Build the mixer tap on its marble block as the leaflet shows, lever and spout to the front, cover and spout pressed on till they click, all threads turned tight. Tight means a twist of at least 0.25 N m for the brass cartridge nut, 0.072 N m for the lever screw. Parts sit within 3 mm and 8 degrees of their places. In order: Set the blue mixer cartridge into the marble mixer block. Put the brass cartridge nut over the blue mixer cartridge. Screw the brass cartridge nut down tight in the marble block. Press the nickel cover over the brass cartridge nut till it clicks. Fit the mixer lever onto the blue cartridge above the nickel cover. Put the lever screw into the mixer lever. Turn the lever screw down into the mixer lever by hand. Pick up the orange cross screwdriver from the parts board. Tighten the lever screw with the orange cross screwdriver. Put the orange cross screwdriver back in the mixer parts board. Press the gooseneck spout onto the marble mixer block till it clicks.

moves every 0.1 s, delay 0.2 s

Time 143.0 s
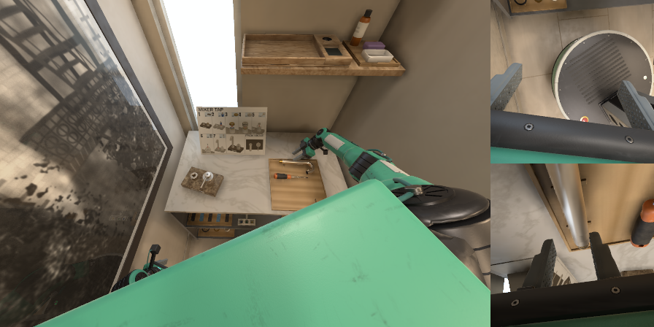C555 R572706410442582500500500400039e597615329 L432701266524592531594486468110e465643168 E477554

R501498498500500500500
hold
hold
hold
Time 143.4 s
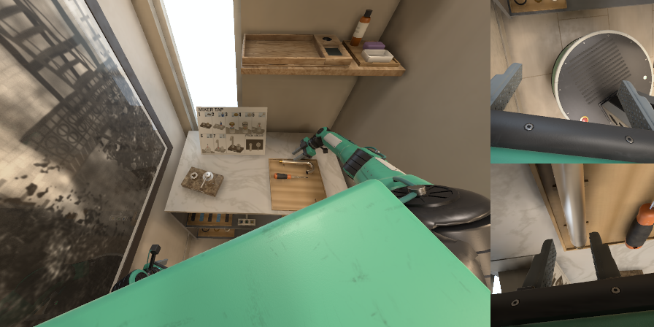C555 R572706410442582499501500400039e596615330 L432701266524592531594486468110e465643169 E477554

hold
R500498498
hold
R499498498
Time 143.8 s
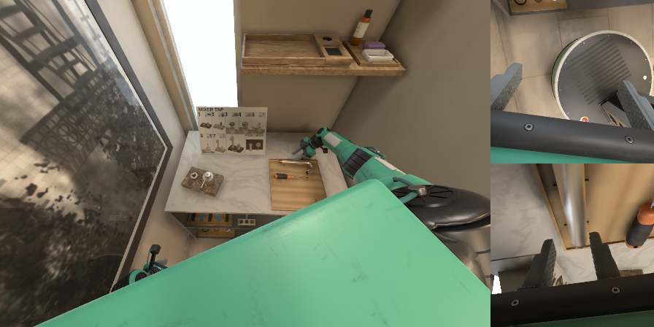C555 R572706410442582499501500400039e597615329 L432701266524592531594486468110e465643169 E477554

hold
hold
R497505496500502500500
R496513493500504500500
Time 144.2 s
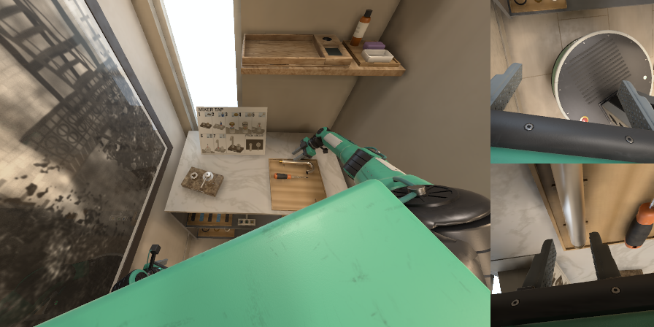C555 R572706410442582499501500400039e597615329 L432701266524592531594486468110e465643169 E477554

R497516494
R499516498
R498514499
R499511499
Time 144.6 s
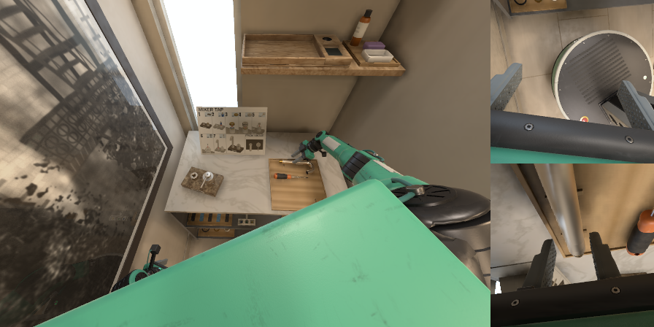C555 R571712409442582501498500400039e591618330 L431701266524592531594486468110e465643169 E477554

R499507497e463492521
Re478494512
R500499498500500499476
R500498498
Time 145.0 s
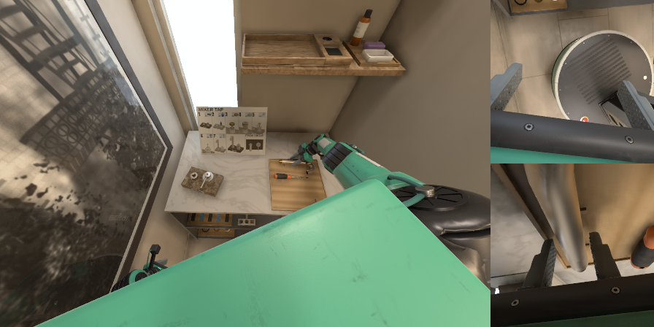C555 R571717408442581501498500400039e578615337 L432701266524592531594486468110e466642168 E477554

hold
hold
hold
hold
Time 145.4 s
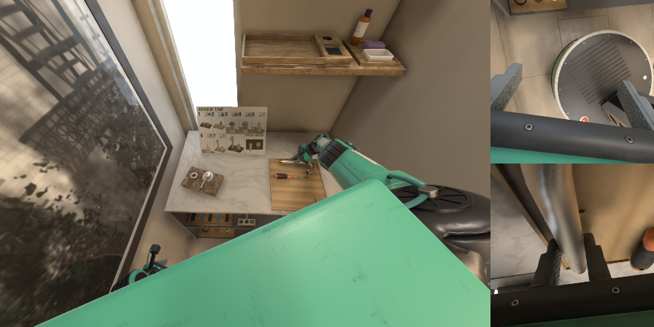C555 R571717408442582501498500400026e577615338 L432701266524592531594486468110e466642169 E477554

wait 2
R501493501e529508483
R500487500e550511472
R501483497e543504477
R500482497e527499486
R499481498e521496490
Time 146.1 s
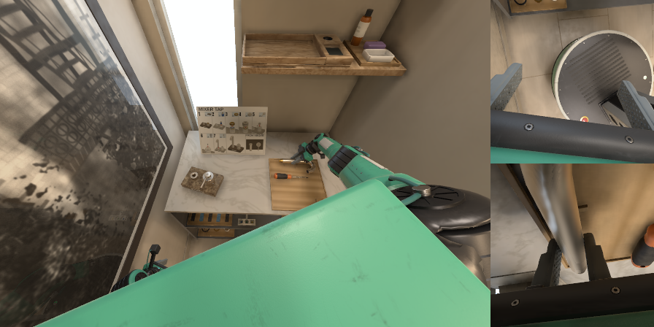C555 R571713408443582501498500400026e592618329 L431701266524592531594486468110e465642168 E477554

R499476499e524493491
R499472498e526491491
R500480498
hold
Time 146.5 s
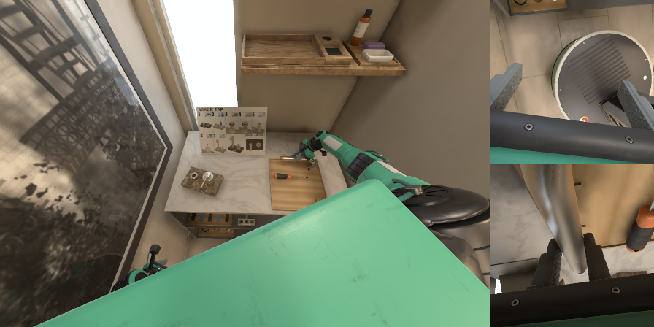C555 R571705408443582501498500400026e604615324 L432701266524592531594486468110e466642168 E477554

R499498499
hold
R497497498500499499500
R485493494501493494500
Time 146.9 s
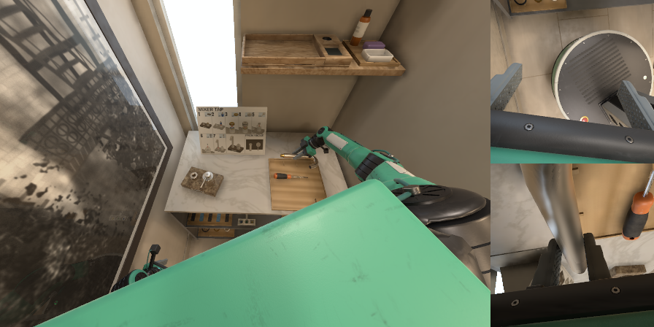C555 R571702408442582501498500400026e605614324 L432701266524592531594486468110e465643168 E477554

R471488490501486489500
R458484487501480486500
R450481485503477484500
R447480485505475483500
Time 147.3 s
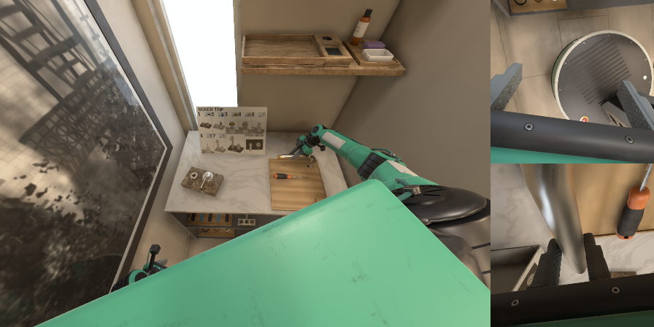C555 R561699405452588494513501401026e605612326 L431701266524592531594486468110e465643169 E477554

R448480486506475483500e482491519
R447480487507475484500e477492520
R446479487509475485500e474495519
R447479488511476486500e472497517
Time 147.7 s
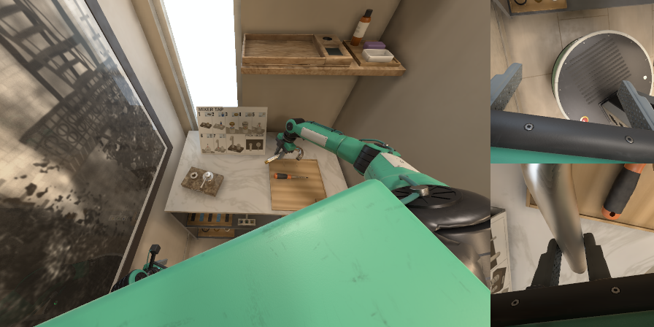C555 R535690399483598490553501415026e599608333 L432701266524592531594486468110e465642168 E477554

R446479489512475487500e469497517
R445479490513475489500
R444478490514475490500
R444478490516476491500
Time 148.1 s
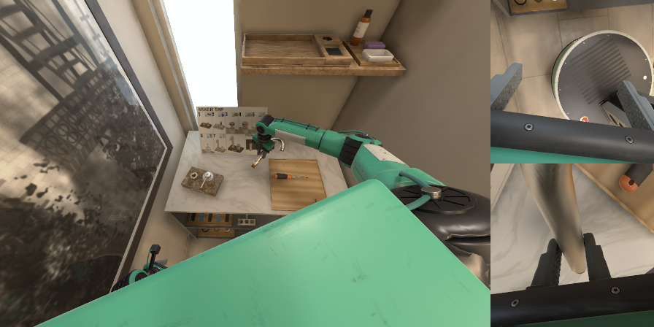C555 R512681394504600507581500442026e586607341 L432701266524592531594486468110e466642168 E477554

R443478491517475493500
R442478491517475495500
R442479491517475496500
R440481490518475498500
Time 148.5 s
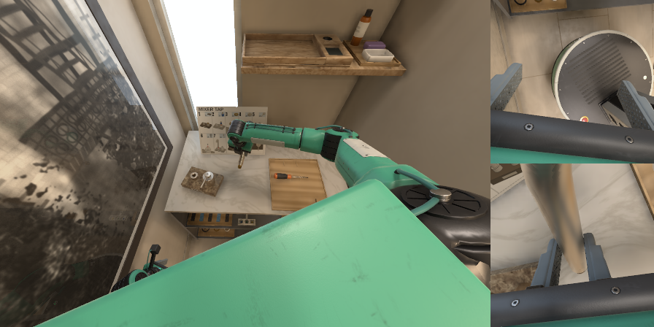C555 R487672390507594534597501477026e571606345 L432701266524592531594486468110e466642168 E477554

R438484490520474500500
R437489489520473502500
R435492488520472504500
R435496487519471507500
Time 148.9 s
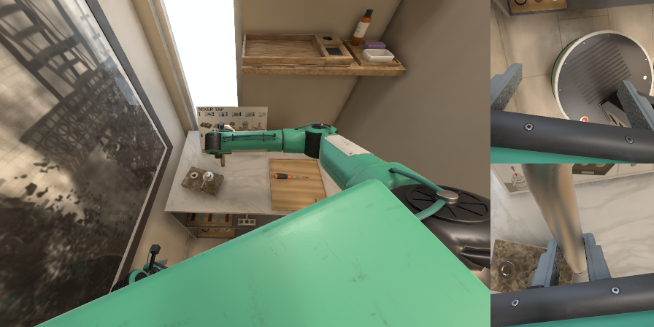C555 R463666387493582557599500512026e556605347 L432701266524592531594486468110e466642168 E477554

R437500487518472508500
R452512489514478508500
R467525491509484507500
R483533495505490505500
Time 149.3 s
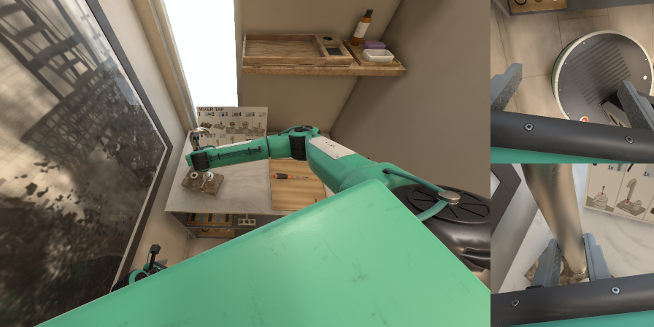C555 R433667381457560568584499554026e546608345 L432701266524592531594486468110e466642169 E477554

R495532498503495503500
R501524499
R502513499
R502505499500500500500
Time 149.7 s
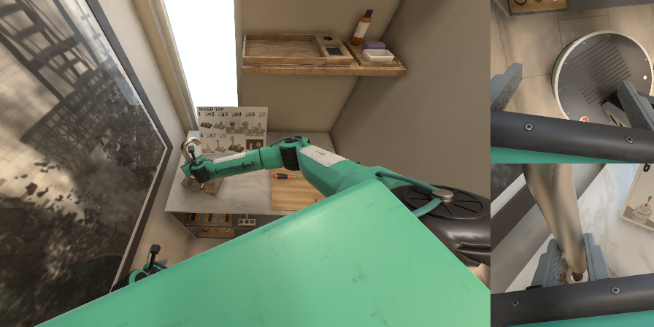C555 R428679380448554566578499562026e543615339 L432701266524592531594486468110e466642168 E477554

hold
hold
R501499500
R500500499
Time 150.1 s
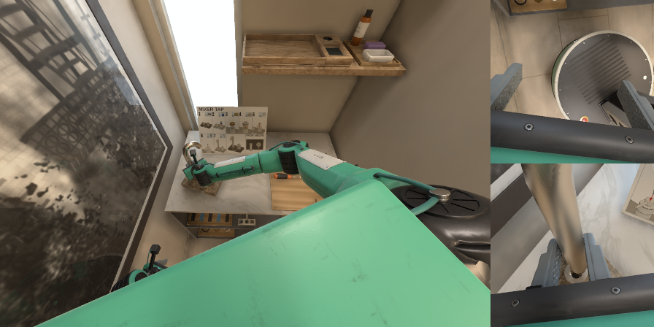C555 R428682380448554566578500562026e542616339 L432701266524592531594486468110e466642169 E477554

R497504497
R494508495501500501500
R496509496e491503495
R499508498e494501497
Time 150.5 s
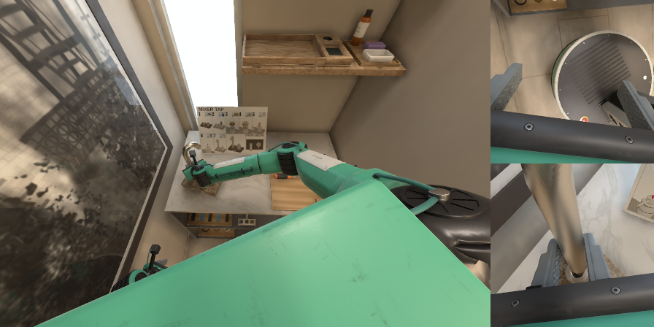C555 R426685379447553566578500562026e540618337 L432701266524592531594486468110e466642169 E477554

R501507500
R501507499
R501504499
hold
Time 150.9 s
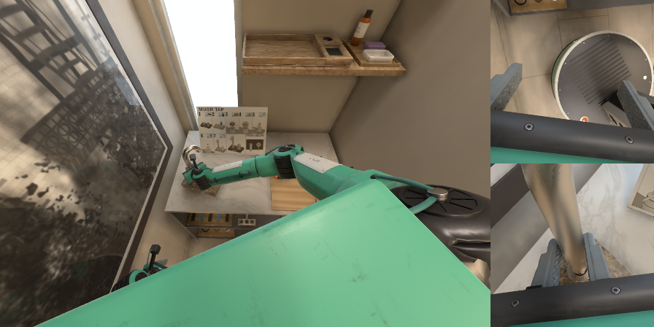C555 R426689379447553566578500562026e538619336 L432701266524592531594486468110e466642169 E477554

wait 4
R502499499
hold
hold
hold
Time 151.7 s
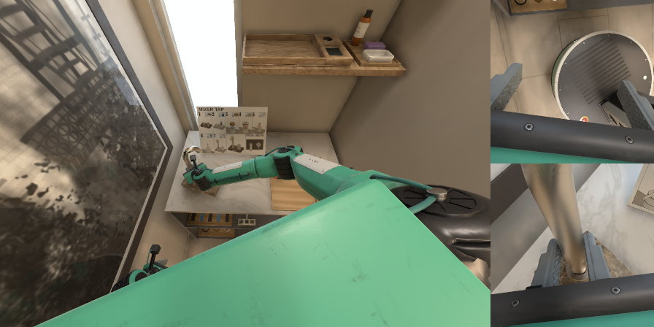C555 R426689379447553566578500562026e539619335 L432701266524592531594486468110e466642169 E477554

R502498499500500499509
hold
R502500499
R501502499
R500504499
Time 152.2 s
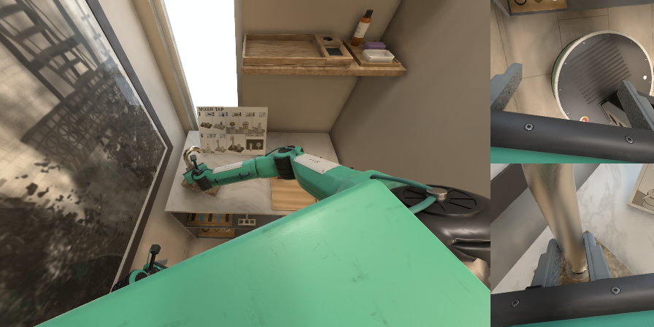C555 R426689379447554566578500562027e539619335 L432701266524592531594486468110e466642169 E477554

R500504500
R501503500
R501502499500500500525
hold
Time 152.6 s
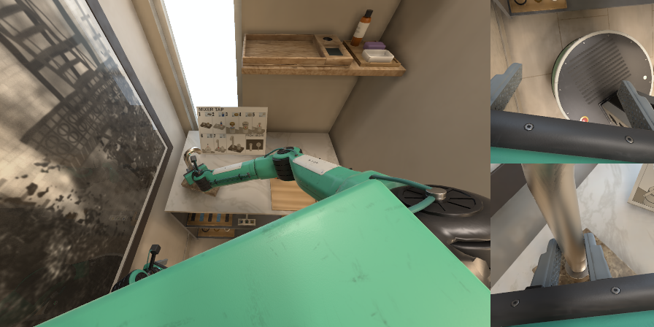C555 R426692379447554566578500563027e538620334 L432701266524592531594486468110e466642169 E477554

hold
hold
hold
hold
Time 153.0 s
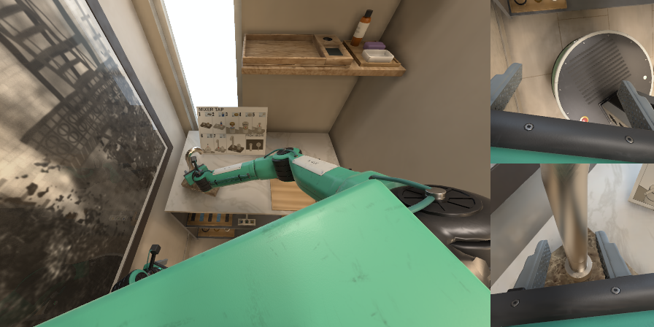C555 R426692379447554566578500563052e538620334 L432701266524592531594486468110e466642169 E477554

R509491489
R516481480499502500500
R518469481494508497500
R516460486489515493500
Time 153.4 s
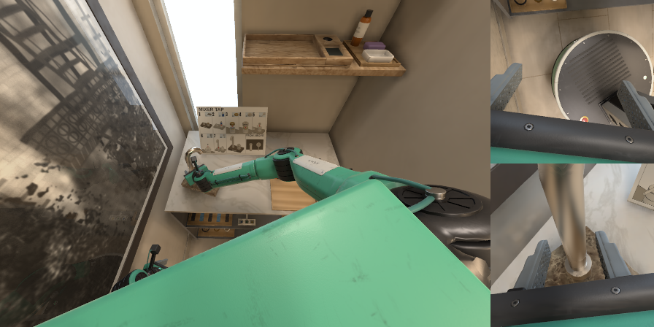C555 R429690376448554566578500562052e543620336 L432701266524592531594486468110e467642169 E477554

R511458492485520491500
R506458495482522490500
R504458497479524491500
R504459497478525494500
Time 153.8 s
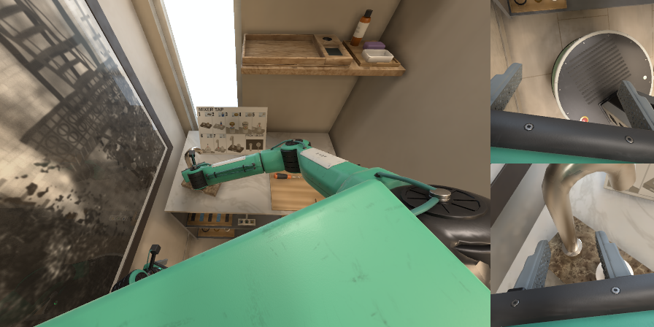C555 R435673371470570564591501542052e540612341 L432701266524592531594486468110e466642169 E477554

R504465499477526496500
R503473502475526498500
R502480506474527501500
R501488509475528503500
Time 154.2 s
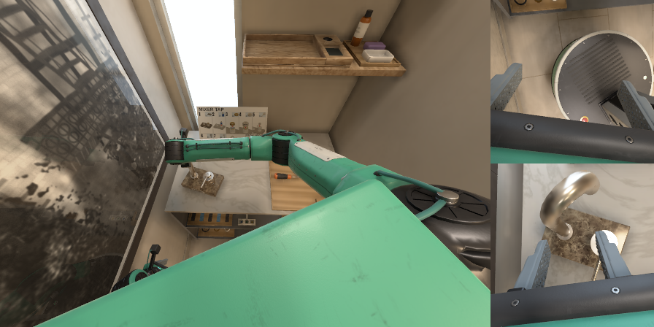C555 R437657371497591542600501504052e530607342 L432701266524592531594486468110e466642169 E477554

R499492511475528506500
R497494513475528509500
R496495514477528512500
R495495515479529514500
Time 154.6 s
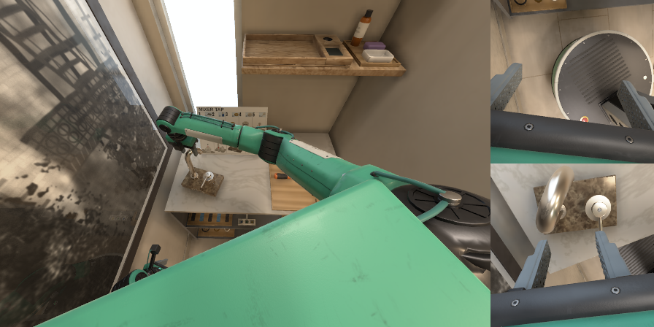C555 R436652375500600503593501462052e523605341 L432701266524592531594486468110e466642169 E477554

R495495515481527515500
R495495514485523515500
R497496508492514510500
hold
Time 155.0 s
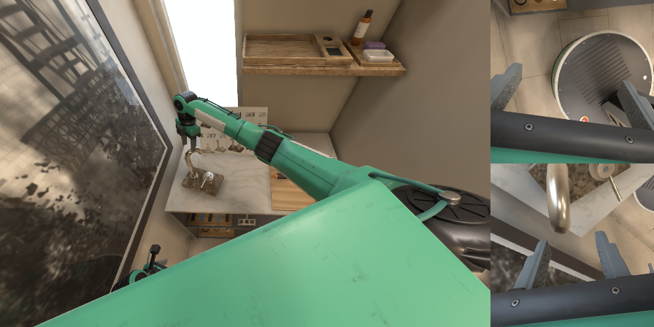C555 R433650382474594476568500427052e523606340 L432701266524592531594486468110e466642168 E477554

hold
hold
R496513496500500500500
R491526492
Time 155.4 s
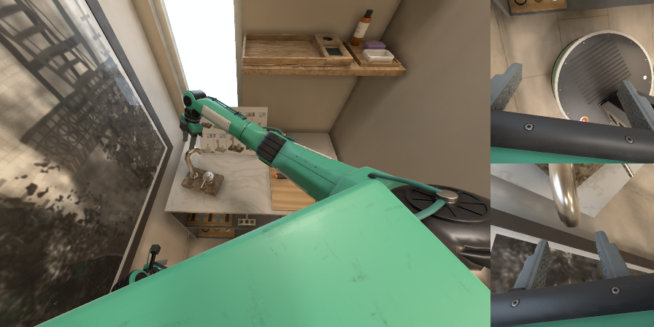C555 R433650384467591474562500422052e524607340 L432701266524592531594486468110e466642168 E477554

R489530490
R489528491
R491525492
R493520493
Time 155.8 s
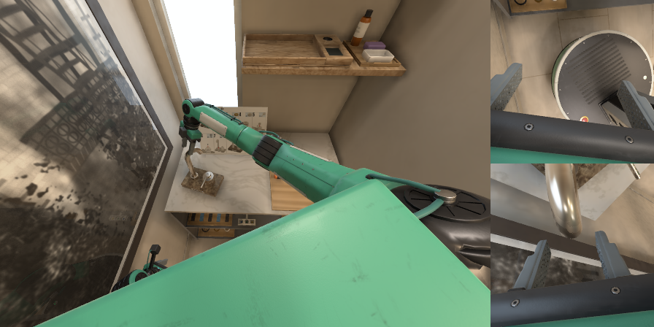C555 R429661381467591474562500422052e519609336 L432701266524592531594486468110e466642168 E477554

R497510496
R500502498501500500463
hold
hold
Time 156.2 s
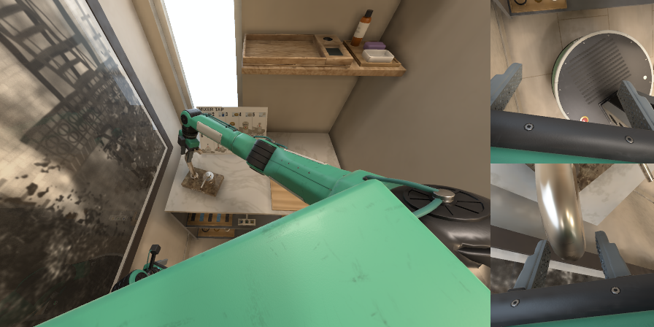C555 R426668379467591474562500422051e516610334 L432701266524592531594486468110e467642169 E477554

hold
hold
hold
R498498498502509499500
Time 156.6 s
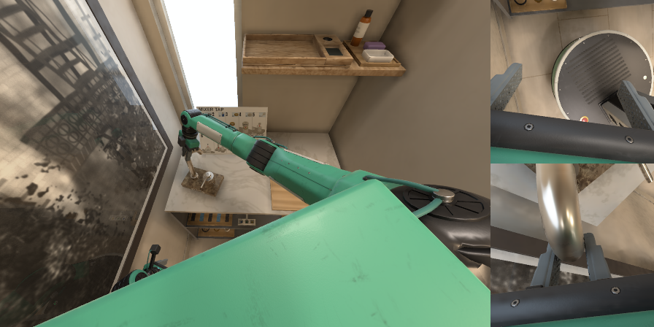C555 R426668379467591474562500422027e516610334 L432701266524592531594486468110e466642169 E477554

R495498497503519497500
R496498498502529498500
R498498500501537500500
R499498501501541501500e518521490
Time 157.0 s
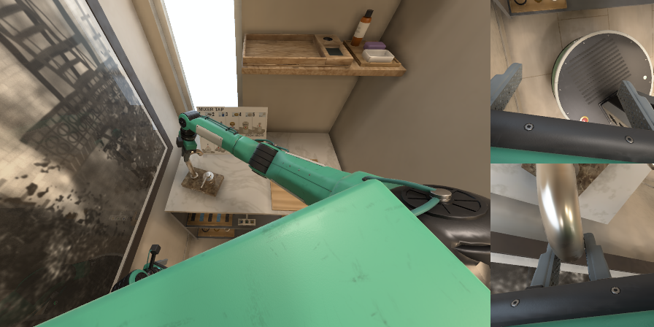C555 R425668378464593488532500405027e520615332 L432701266524592531594486468110e466642168 E477554

R500498502501542501500
R500498502501542501500
R500499501501541501500
R501499501501541501500
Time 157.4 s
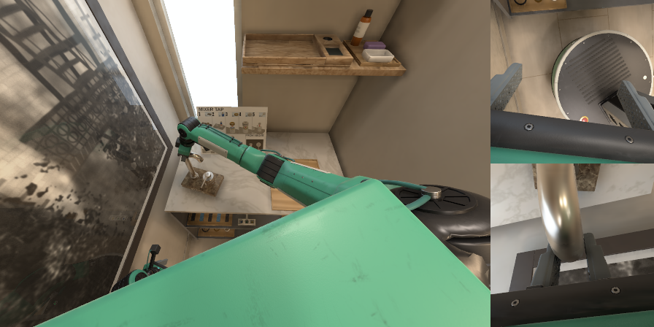C555 R424668379464592512469500405027e525623327 L432701266524592531594486468110e466642169 E477554

R501498501500542501500
R502498501500542501500
R501498500500542501500
R502498500500542501500
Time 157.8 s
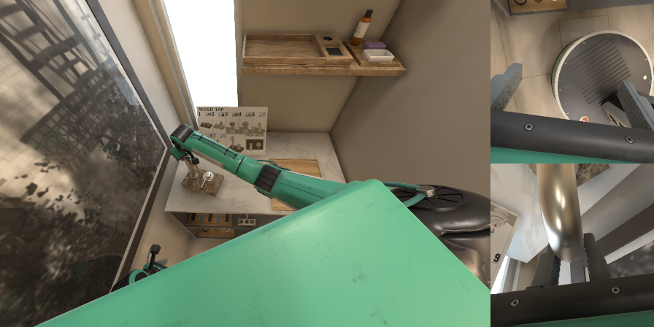C555 R425668380478592532418501442027e520627320 L432701266524592531594486468110e466642169 E477554

R502498499500542501500
R502499499500541501500
R502499498500539501500
R502498498500533502500
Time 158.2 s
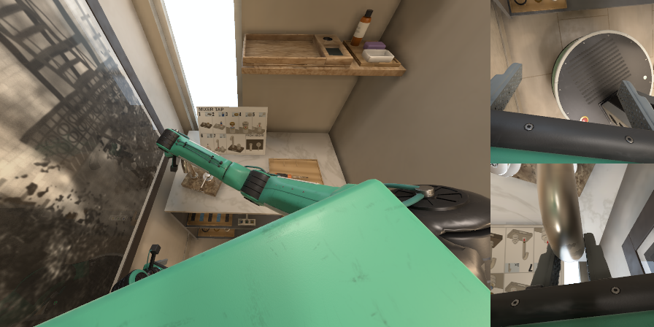C555 R426668381499592539400501495027e508625314 L432701266524592531594486468110e466642169 E477554

R501497498500523502500
R500498498500512502500
hold
hold
